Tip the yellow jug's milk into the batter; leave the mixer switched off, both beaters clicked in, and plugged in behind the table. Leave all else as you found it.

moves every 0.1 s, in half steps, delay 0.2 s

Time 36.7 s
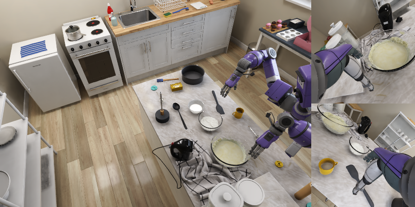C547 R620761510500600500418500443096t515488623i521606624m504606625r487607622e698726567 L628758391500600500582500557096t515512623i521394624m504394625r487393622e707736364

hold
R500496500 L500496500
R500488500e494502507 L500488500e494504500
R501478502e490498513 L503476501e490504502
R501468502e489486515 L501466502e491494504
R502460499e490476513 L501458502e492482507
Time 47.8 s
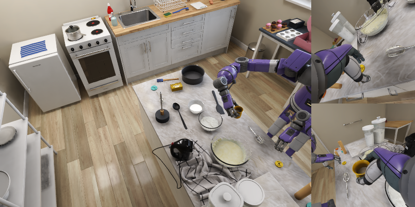C547 R614753451565571472461500408045t516517624i521576625m504578625r487573621e641726541 L676783407501598483584509554054t515488624i521419626m504419625r488418622e728733360

R452500431499526503500
R451500432499526503500
R452502429500526500500
R452504431500524500500
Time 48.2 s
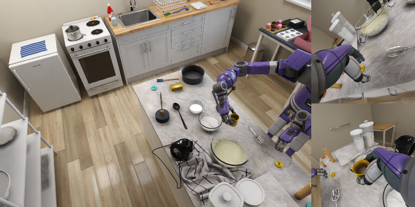C547 R603753435558571460444500417045t515516624i521576625m504578625r487574621e637727530 L676783407501598483584509554054t515488624i521419626m504419625r488418622e728733360

R452506431501524502500
R452508431501522502500
R456512434500518500500e489496435
R464512448498514501500
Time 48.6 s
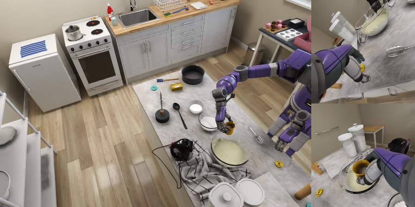C547 R593754420551571451431500428045t515516624i521576625m504578625r487574621e634728517 L676783407501598483584509554054t515488624i521419626m504419625r488418622e728733360

R475508465499510503500
R488504481501506502500
hold
L500500500
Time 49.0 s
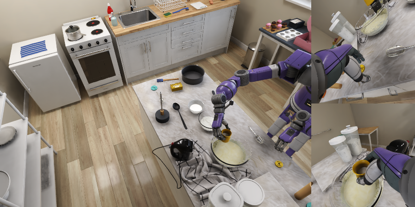C547 R587755412547571447426500433045t515516624i521576625m504578625r487574621e633727508 L676783407501598483584509554054t515488624i521419626m504419625r488418622e728733360

hold
R499500503501500502500
R497504503505500507500
R497508503511502511500
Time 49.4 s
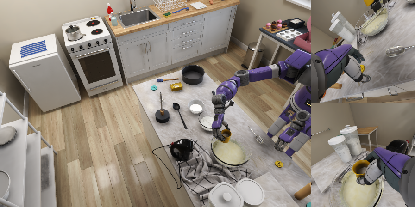C547 R587756412547571447426500433045t515516624i521576625m504578625r487574621e633727508 L676783407501598483584509554054t515488624i521419626m504419625r488418622e728733360

R498512501517502515500
R500514500522500517500
R501512497523500519500
R501512497524500521500
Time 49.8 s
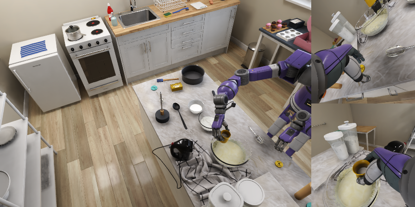C547 R586759413539581456425500434045t515516624i521576625m504578625r487574621e632725508 L676783407501598483584509554054t515488624i521419626m504419625r488418622e728733360

R502512499524500521500
R502512499521500520500
R501512497521500520500
R503514497524500521500e498480486
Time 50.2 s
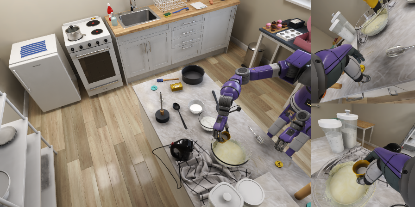C547 R586762413526592470425500434045t515516624i521576625m504578625r487574621e631721507 L676783407501598483584509554054t515488624i521419626m504419625r488418622e728733360

R503514497524500521500e498480484
R505516496523498519500e499484481
R505520496523500519500
R504516494521500520500
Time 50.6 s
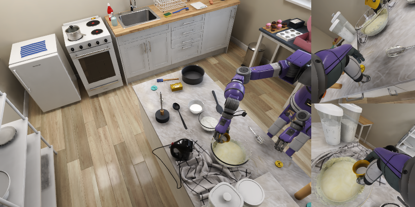C547 R586766413511599488425500433045t515516624i521576625m504578625r487574621e631718503 L676783407501598483584509554054t515488624i521419626m504419625r488418622e728733360

R505516496518500518500t501521496r501497500
R503512497517500515500
R503510497516500513500
R505510496514500514500
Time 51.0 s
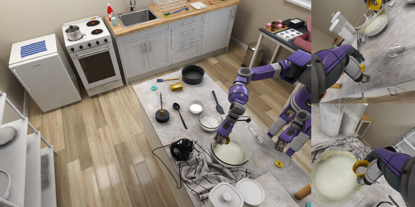C547 R586769412499600500425499434045t515516624i521576625m504578625r488574622e631717499 L676783407501598483584509554054t515488624i521419626m504419625r488418622e728733360

R505508496513500512500
R505508496515500511500
R502506495514500514500
R505508496514500514500
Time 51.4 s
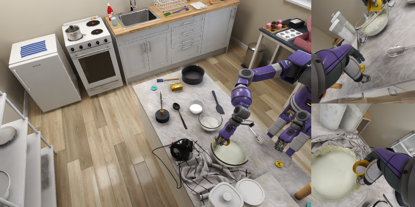C547 R587771412490599511425500434045t515516624i521576625m504578625r488574622e632716495 L676783407501598483584509554054t515488624i521419626m504419625r488418622e728733360

R505506496514500514500
R505504496515500511500
R504502494515500511500
R504502494514500514500
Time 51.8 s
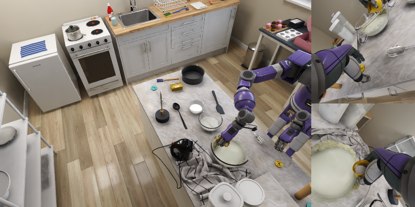C547 R587772412481596521425500434045t515516624i521576625m504578625r488574622e632716491 L676783407501598483584509554054t515488624i521419626m504419625r488418622e728733360

R505502496514500514500
R505502496514500514500e505490474
R504502494514500514500
R506502493514500514500
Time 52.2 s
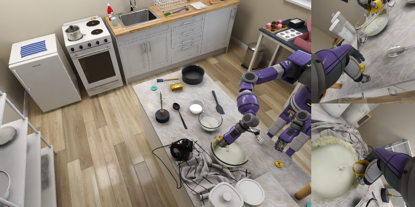C547 R587773411472591531425500434045t515516624i521576625m504578625r488574622e633715485 L676783407501598483584509554054t515488624i521419626m504419625r488418622e728733360

R506502493515500511500
R504502494515500511500
R505504496514500514500
R507504495514500514500
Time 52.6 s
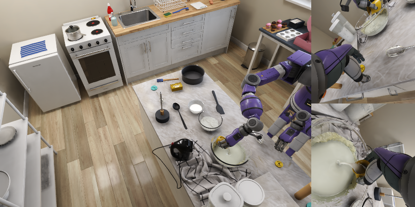C547 R588773410463583542425500434045t515516624i521576625m504578625r488574622e635715480 L676783407501598483584509554054t515488624i521419626m504419625r488418622e728733360

R506504493514500514500
R506504493516500513500
R506504493515500511500
R506504493513500512500
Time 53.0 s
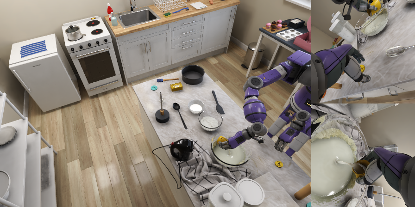C547 R589774409456575549425500434045t515516624i521576625m504578625r488574622e637716474 L676783407501598483584509554054t515488624i521419626m504419625r488418622e728733360

R507502495514500514500
R507500495514500514500
R506500493513500512500
R504500494513500512500
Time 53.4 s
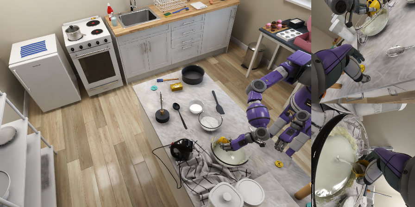C547 R590774408450565557425500434045t515516624i521576625m504578625r488574622e640717468 L676783407501598483584509554054t515488624i521419626m504419625r488418622e728733360

R504502494513500512500
R504500494513500512500
R506500493513500512500
R507500495513500510500
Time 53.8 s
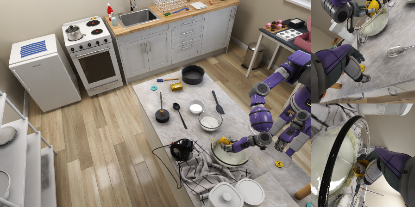C547 R591774407445555562425500434045t515516624i521576625m504578625r488574622e644719463 L676783407501598483584509554054t515488624i521419626m504419625r488418622e728733360

R507502495513500510500
R505500496513500512500
R504502494512500513500e521506476
R504500494511500511500
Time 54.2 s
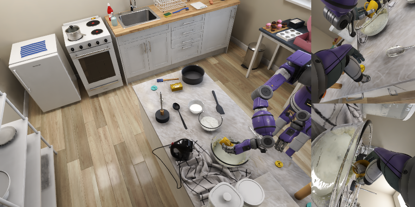C547 R592774406441544567425500434045t515516624i521576625m504578625r488574622e647721459 L676783407501598483584509554054t515488624i521419626m504419625r488418622e728733360

R505500496507500506500
hold
hold
hold
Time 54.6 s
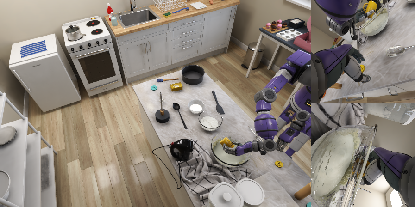C547 R592773406439538569425500434045t515516624i521576625m504578625r488574622e650722456 L676783407501598483584509554054t515488624i521419626m504419625r488418622e728733360

hold
hold
hold
R493498505487498488500
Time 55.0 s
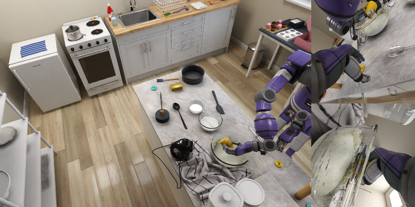C547 R592773406439538569425500434045t515516624i521576625m504578625r488574622e650722456 L676783407501598483584509554054t515488624i521419626m504419625r488418622e728733360

R489498509472498475500
R485494515466500469500
R487498516465500467500
R487494516466500469500 L500500500
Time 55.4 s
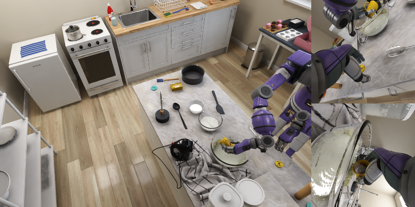C547 R591774407445556562426500433045t515516624i521576625m504578625r488574622e643719464 L676783407501598483584509554054t515488624i521419626m504419625r488418622e728733360

R488492513464500469500e466482566
R488492513464500469500e472484563
R488492513466500469500
R488490513466500469500
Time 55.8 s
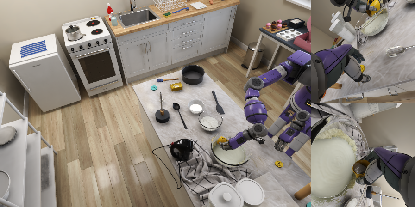C547 R589774409461581543426500433045t515516624i521576625m504578625r488574622e636715478 L676783407501599483584509554054t515488624i521419626m504419625r488418622e728733360

R488490513466500469500
R488486513465500467500
R489482511465500467500
R491478510466500469500
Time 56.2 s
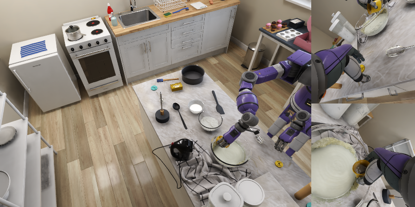C547 R587772411482596520426500433045t515516624i521576625m504578625r488574622e632716491 L676783407501599483584509554054t515488624i521419626m504419625r488418622e728733360

R493474509466502469500
R494472511466500469500e497504545
R497472514466500469500e497506546
R507468527466498469500e498506559
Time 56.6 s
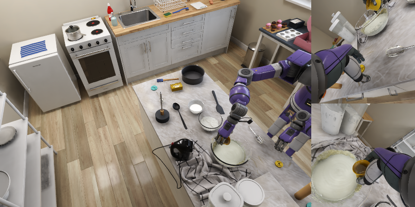C547 R587767412505600495426501433045t515516624i521576625m504578625r488574622e631717500 L676783407501599483584509554054t515488624i521419626m504419625r488418622e728733360

R519462542467494468500e503510572
R532454558467492468500
R544456571469488467500
R551466578478480472500
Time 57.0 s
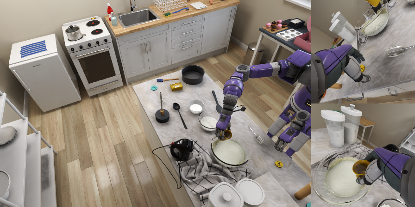C547 R591759419528592472428501431045t515516624i521576625m504578625r488574622e632719515 L676783407500599483584509554054t515488624i521419626m504419625r488418622e728733360

R558476584485472478500
R561490587491466482500
R562498589495462487500
R563502591495460489500e523498556
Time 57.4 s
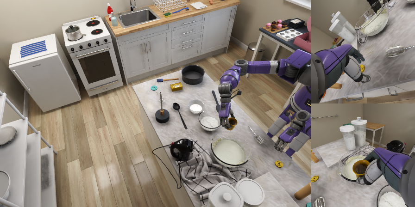C547 R603753437548581467442502419045t515516624i521576625m504578625r488574622e637722533 L676783407501599483584509554054t515488624i521419626m504419625r488418622e728733360

R563504591495460489500e524492553 L499500503500502500500
R562504589497460488500 L490498517498508505500
R563504591497460488500 L479496534497516508500
R560512588495460487500 L474496543496518510500
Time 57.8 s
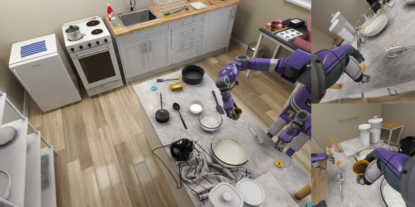C547 R617752456561576480466502406045t515516624i521576625m504578625r488574622e642721545 L675783408499598482585511552054t515488624i521419626m504419625r488418622e727733361

R558522584495462487500 L474496543496520510500e469498519
R551544572499470492500 L474496543496520510500e471494518
R545568562501480497500 L474494541496520510500e473496518
R539588553502486499500t499521495r500496499 L474496543496520512500e473500519
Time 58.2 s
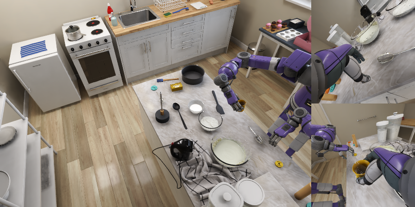C547 R629757473570571493490499400045t515516624i521576625m504578625r488574622e647720553 L669782417489597480590518539054t515488624i521419626m504419625r488418622e721733365

R533600545501488497500 L474498543496520512500
R522604532 L474494541496520510500
R513602521502496499500 L474496541496520510500
R506582510 L474496541496520510500
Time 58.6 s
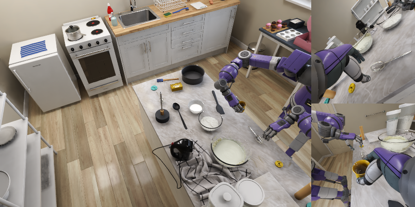C547 R636777483571571498498500400045t515516624i521576625m504578625r487573622e650723556 L663781426478595479593527525054t515488624i521419626m504419625r488418622e715733369

R504560505501498502500 L475496538497518510500e479496517
R501538502 L486496523499512507500e487494510
R500524500 L496500510
R499512498
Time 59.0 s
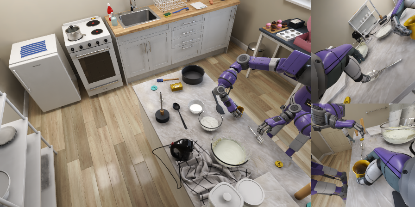C547 R637791485571571500500500400045t515516624i521576625m504578625r487573622e650728553 L658780434469593480593533513054t515488624i521419626m504419625r488418622e711733373

hold
hold
L499500498
hold
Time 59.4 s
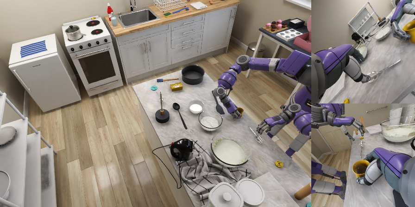C547 R637792485570571500500500400045t515516624i521576625m504578625r487573622e650729553 L658780434469593480593534512054t515488624i521419626m504419625r488418622e711733373

R500500500t500511498i500494499m500497499r500498500 L498514496
Rt501500500i500499500m500499500r500499500 L494540496
Rt500499500i500501500m500501500r500501500 L493560492e510524503
Rt500499500i500502500m500502500r500502500 L491564493e510524504
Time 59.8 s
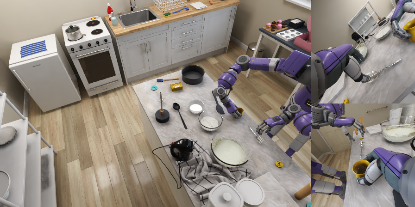C547 R636792485570571500500500400047t515515624i521576625m504578625r487573622e650729553 L657784433469593480593534512054t515488624i521419626m504419625r488418622e712735373

Rt499499500i500503500m500503500r500503500 L491556495e509522505
Rt500498500i500503500m500503500r500503500 L494544496e506520504
Rt500493500i500509500m500508500r500512500 L497528497
Rt500488500i500513500m500513500r500516500 L499512498
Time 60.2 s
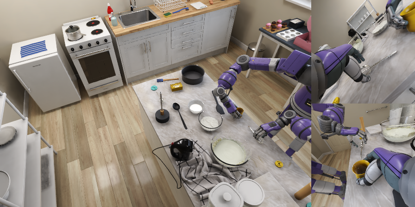C547 R637792485570571500500500400052t515513624i521579626m504581625r487576622e650729553 L655795432469593480593534512054t515488624i521419626m504419625r488418622e714740374

Ri500511500m500510500r500514500 L499506498
hold
hold
hold
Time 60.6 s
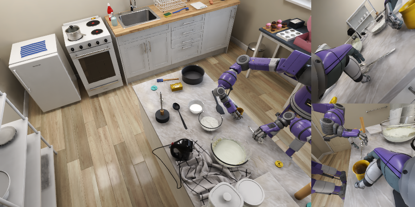C547 R637792485570571500500500400075t515502624i521592626m504592625r487592622e650729553 L655796432469593480593533512054t514487624i521419626m504419625r488418622e714740374

hold
R489492500 Lt501495500i500505500m500505500r500505500
R478484498499500498500
R471476499 Li500505500m500505500r500505500
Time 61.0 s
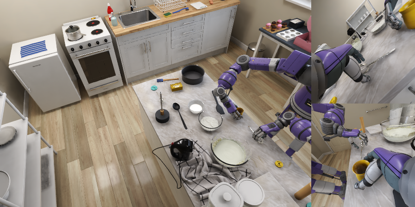C547 R636792485570571500500500400076t515501624i521592626m504592625r487593622e650729553 L655796432469593481594533512052t514487624i521420626m504420625r488419622e714740374

R470470499 Lt500496500i500506500m500505500r500505500
R470462499 Lt500496500i500506500m500505500r500505500
R474458500 Li500506500m500505500r500505500
R476456499e491482495 Lt501496500i500506500m500505500r500505500
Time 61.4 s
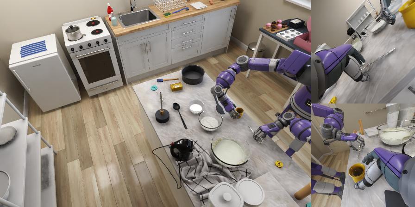C547 R630785484571571500500500400076t515501624i521592626m504592625r487593622e648729550 L655797432469593480593533512040t514482624i521427626m504427625r488426622e714740374

R478458500 Lt501496500i500506500m499500500r500505500
R478456500 Lt500496500i500506500m500499500r500505500
R483456500 Lt500496500i500507500r500505500
R487454499 Lt500496500i500507500r500505500
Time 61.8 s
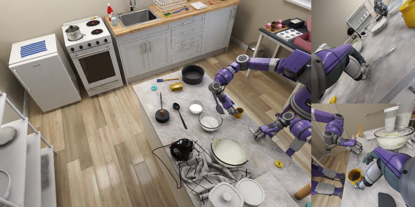C547 R625776485571570500499500400076t515501624i521592626m504592625r487593622e646726549 L655797432469593480593534512031t515478624i521434626m504429625r488432622e714741374

R489452500 Lt500496500i500507500r500505500
R491452499 Lt500496500i500507499r500505500
R492456501 Lt500496500i500502499r500505500
R496472500 Lt500496500r500505500
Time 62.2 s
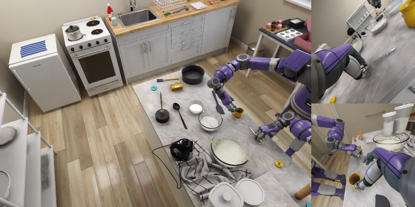C547 R622766484571571500500500400076t515501624i521592626m504592625r487593622e646723549 L655797432469593480593534512023t515473624i521442626m504428625r488438622e714741374

Lt501493498i500505498m500503499r500502500
Lt501487496i499511497m500505499
Lt502482494i499514495m500506498
Lr500501499
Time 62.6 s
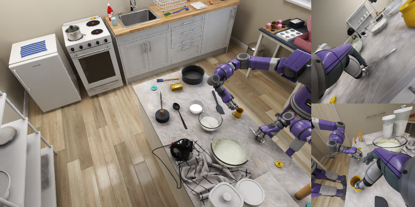C547 R622762484571571500500500400076t515501624i521592626m504592625r487593622e645723549 L655797432469593480593534512017t515470624i521444625m504431625r488441622e714741374

Lt502482494i499514495m500504499r500505498
R502500495499498503500t500498500i500503500m500502500r500503500 L500492500t502483495m500502500
R514490464493486516500t500492500i500509500m500508500r500508500 L501454497r500504499
R528482430486472529500t500487499i500510500m500513500r501510500 L503416492500502500500e497450477
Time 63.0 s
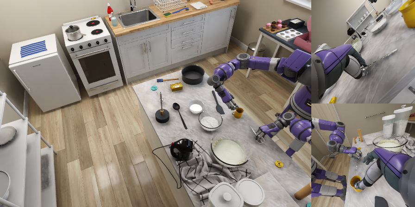C547 R622762484571571500500500400077t515501624i521592626m504593625r487593622e645723549 L655797432469593480593534512014t515469623i520444625m504436623r487443621e714740374

R535478412485464537500i500510499m500511500r501509500 L513406469501508497500e518430454
R535478410483464537500r500507500 L522420443503512492500e550424432
R535476410483464537500 L529428423504514490500e580420422
R536476414482464535500e477496453 L532432415504514488500e602416426
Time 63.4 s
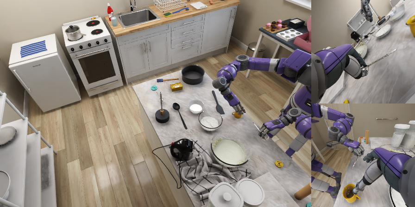C547 R627759468551586506524492403096t515488623i521604625m504605625r488605622e642723543 L658779426470594483595531508013t515469623i520444625m504436624r487443621e719728365

R536478414482464535500 L535434412504514488500e618418435
R536480414483466537500 L534436415502516488500e624424449
R536480414483464537500 L535436412504516488500e628432465
R537478416483464537500 L535434410504514490500e626438481
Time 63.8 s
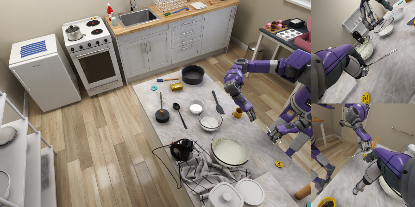C547 R634755449524597504551491415096t515488623i521604625m504606625r487607622e636723532 L665765408477597488597523498013t515469623i520444625m504436624r487443621e742711351

R537482416483464537500 L535436410504514490500
R536480414481464538500 L534434413504516488500
R535482417482464535500 L532436415504516488500
R534482419482464535500 L532436415504514488500
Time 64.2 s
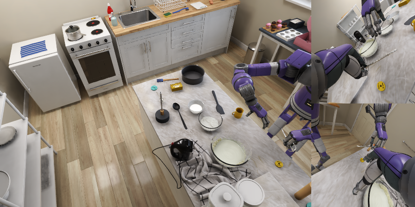C547 R641750430496600494574499433096t515488623i521604625m504606625r487607622e632722516 L673751389483598493598516488013t515469623i520444625m504436624r487443621e768700349

R534482419482464535500e496482426 L534438415504516488500
R535482417483464537500 L535436412504516488500
R533484417483466537500 L534438415504516488500
R533486422484466535500 L534436415504516488500
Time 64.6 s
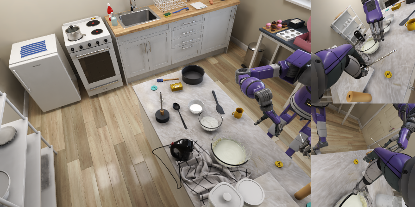C547 R647746412474594478588513454096t515488623i521604625m504606625r487607622e631719500 L680738371491600497597508478013t515469623i520444625m504436624r487443621e780698350

R521490450489478522500 L534434415504518488500
L531440423502516488500
L520460453501510493500
hold
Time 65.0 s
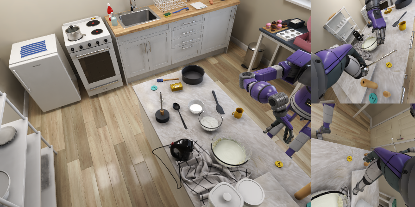C547 R652744401463587467591525467096t515488623i521604625m504606625r487607622e633717490 L688724353498600500594502466013t515469623i520444625m504436624r487443621e780697351

hold
hold
hold
hold
